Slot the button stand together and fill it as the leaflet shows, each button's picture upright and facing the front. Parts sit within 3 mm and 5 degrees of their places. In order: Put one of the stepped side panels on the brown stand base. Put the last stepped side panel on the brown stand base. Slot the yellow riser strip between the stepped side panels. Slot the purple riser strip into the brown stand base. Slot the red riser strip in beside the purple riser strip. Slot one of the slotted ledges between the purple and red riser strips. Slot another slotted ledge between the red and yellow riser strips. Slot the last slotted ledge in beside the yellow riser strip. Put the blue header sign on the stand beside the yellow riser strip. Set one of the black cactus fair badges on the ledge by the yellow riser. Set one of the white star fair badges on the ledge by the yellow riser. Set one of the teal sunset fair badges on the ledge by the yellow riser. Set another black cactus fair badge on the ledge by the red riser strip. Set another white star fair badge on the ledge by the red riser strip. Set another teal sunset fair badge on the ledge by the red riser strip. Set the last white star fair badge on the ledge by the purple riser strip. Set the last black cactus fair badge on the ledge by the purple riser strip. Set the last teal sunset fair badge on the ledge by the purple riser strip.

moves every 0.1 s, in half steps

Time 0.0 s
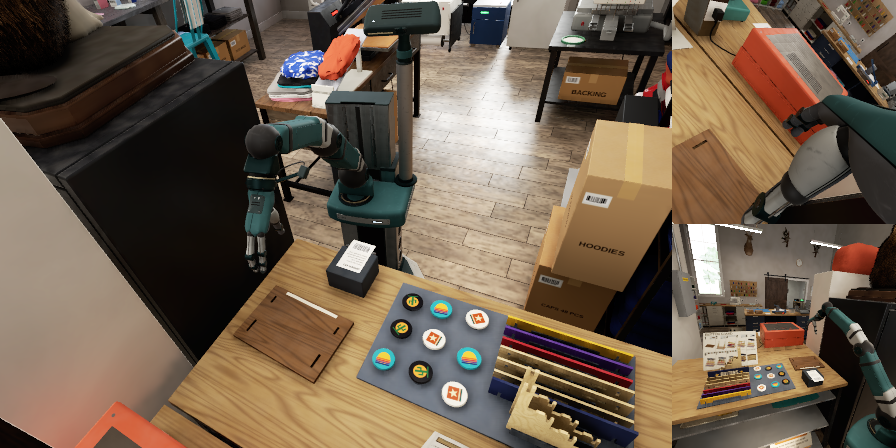C543 R442661405499600500469500405096t515488623i524605624m506606625e472656505

hold
hold
Ri501500500
Ri502500500m501500500
Rm502500500
Rm502500500
hold
Ri501500500
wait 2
R500498500
R500492500e500492500
R500484500e500482502
R500476500e500472502
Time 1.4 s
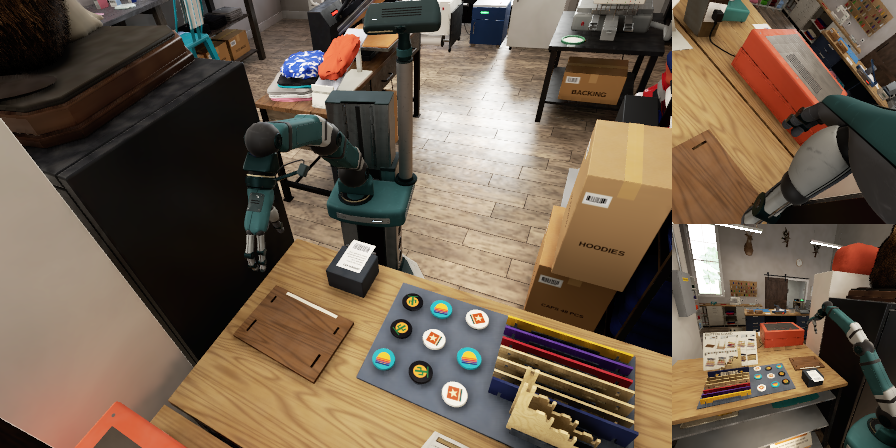C543 R442659405499600500469500405096t515488623i524605624m506606625e472654505

R500468500e500466500
R500462500e500462500
R500454500e499464496
R500448500e496468487
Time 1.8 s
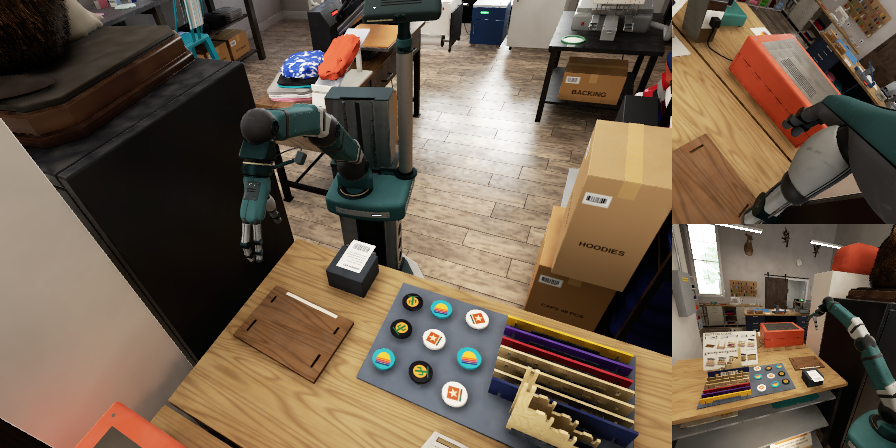C543 R442650405499600500469500405096t515488623i524605624m506606625e472646505

R500452500e498466491
R498456500e499464496
R500458500e500460498
R500460500e500458500
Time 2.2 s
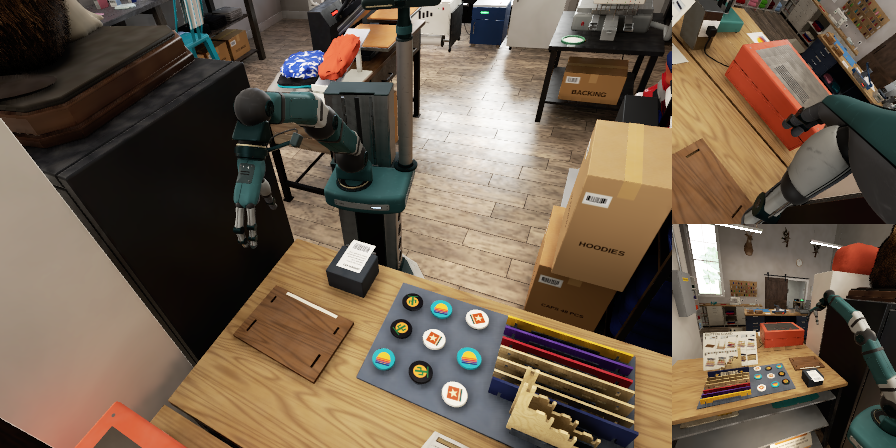C543 R442640405499600500469500405096t515488623i524605624m506606625e471638503

R500460500e500458500
R500458500e498460498
R500460500e500458502
R500458500e500460500
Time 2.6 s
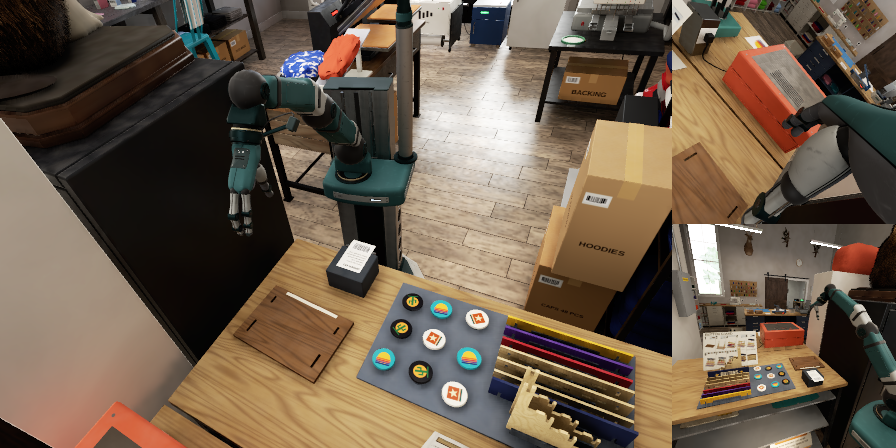C543 R442631405499600500469500405096t515488623i524605624m506606625e471629503

R500458500e500460500
R500462500e501456504
R500460500e500460500
R500458500e500460500
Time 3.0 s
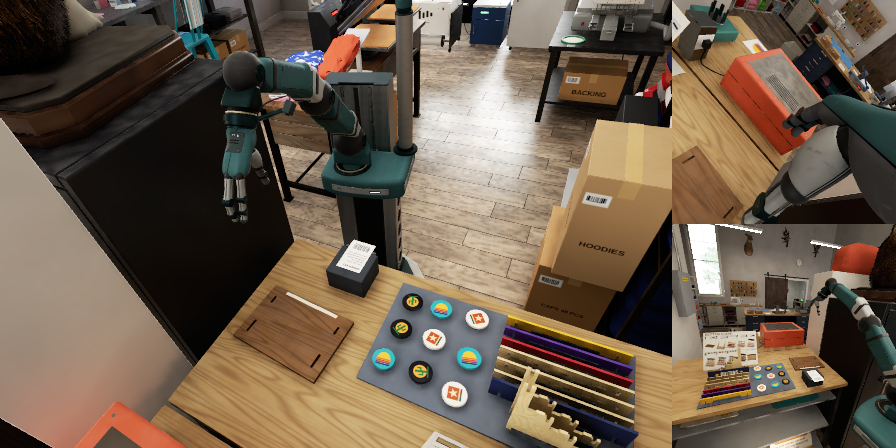C543 R442622405499600500469500405096t515488623i524605624m506606625e471620503

R498458500e500460500
R500460500e500458502
R500462500e501456504
R500460500e500458502
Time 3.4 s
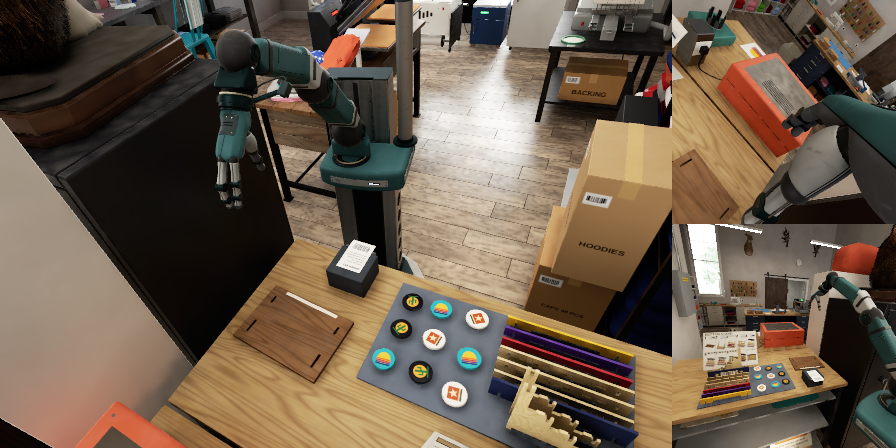C543 R442613405499600500469500405096t515488623i524605624m506606625e471611504

R500456502e498460498
R500456500e498462498
R500458500e500460500
R500460500e500458502
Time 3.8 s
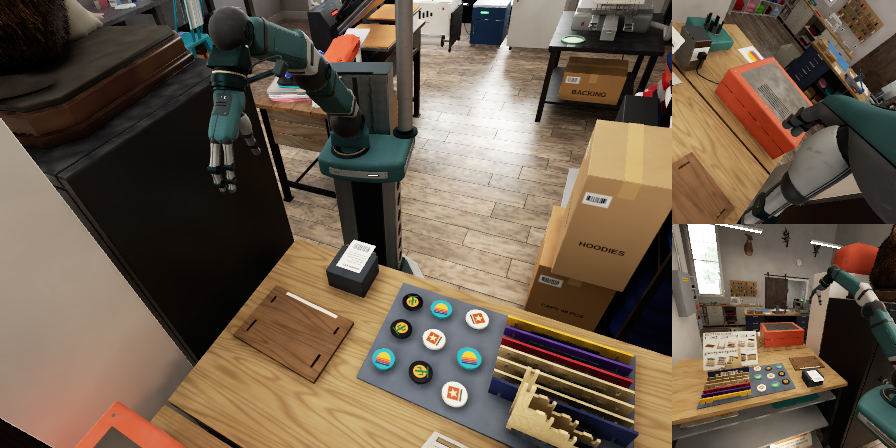C543 R442604405499600500469500405096t515488623i524605624m506606625e471602503

R500462500e501456504
R500462500e502456502
R500458500e500460500
R500456500e500460498
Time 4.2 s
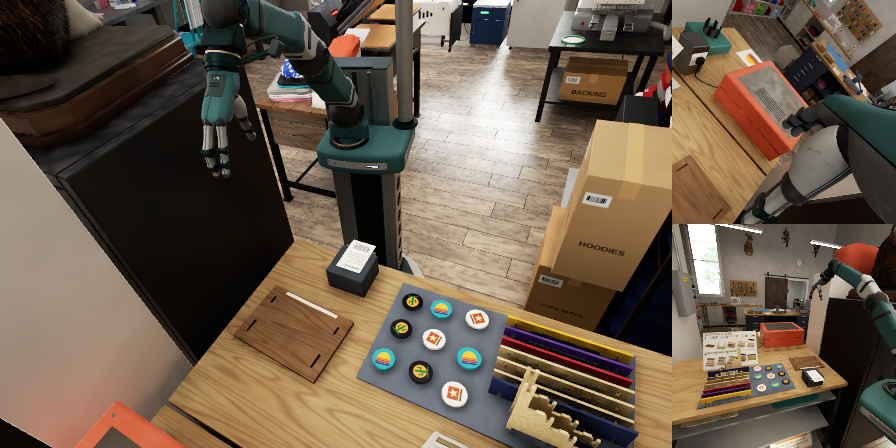C543 R442595405499600500469500405096t515488623i524605624m506606625e471593503

R500458500e500458500
R500462500e501456504
R500466500e502452509
R500472500e504450513
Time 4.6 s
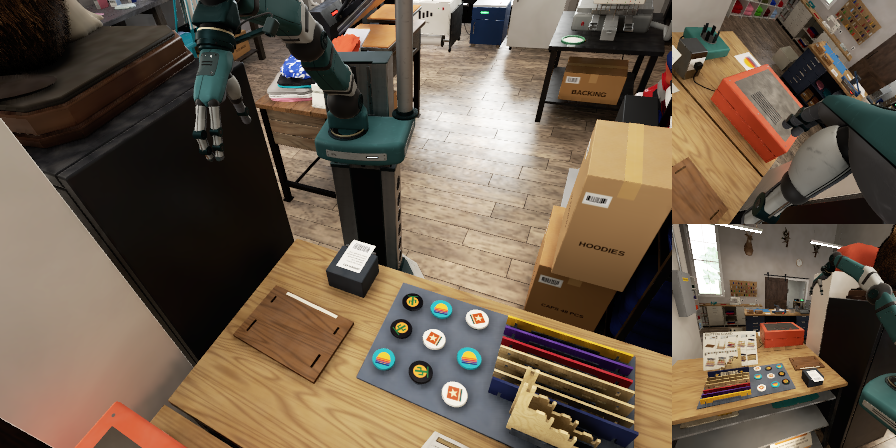C543 R442586405499600500469500405096t515488623i524605624m506606625e472583504

R500480500e502464509
R500488502e502484502
hold
hold
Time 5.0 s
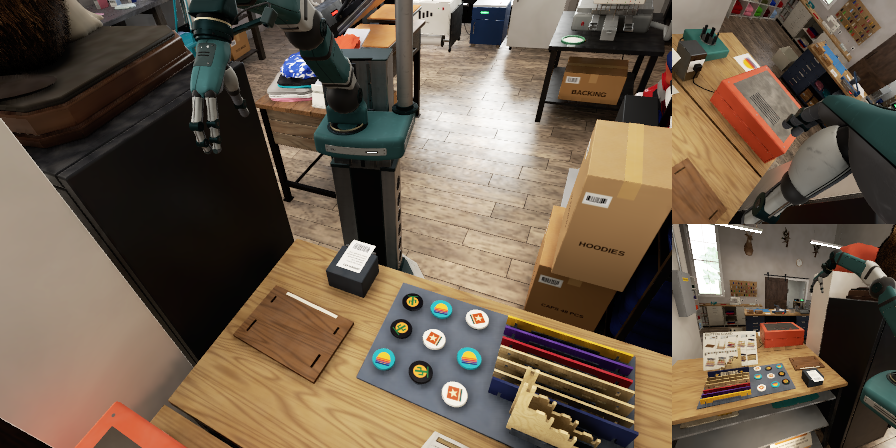C543 R442584405499600500469500405096t515488623i524605624m506606625e472578506

hold
hold
B494500500
B480500500
B465500500
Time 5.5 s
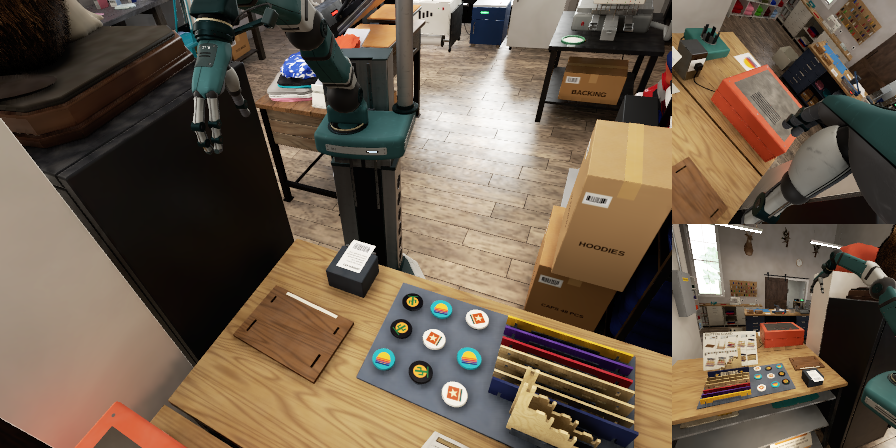C543 R443584407500600501469501405096t515488623i524605624m506606625e473578509

B455500501
B453500501
R498500498 B460500500
B474500500
